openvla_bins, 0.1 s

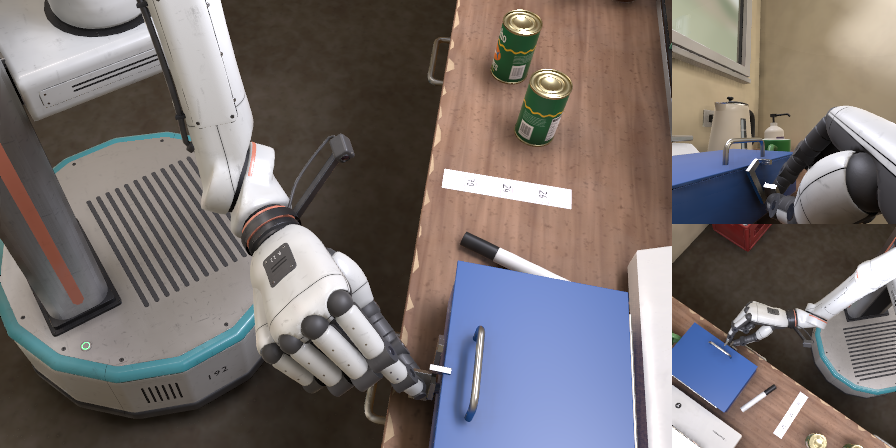R 69 150 677, 68 72 11, -8 22 -97, 0, tips 23 56 175, 25 77 177, 9 63 89, -15 60 80, -31 60 72. Camera 671, 2 -59 -80

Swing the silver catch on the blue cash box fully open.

128 128 128 115 121 130 1 128 128 128 128 128 128 128 128 128 128 128 128 128 128 128
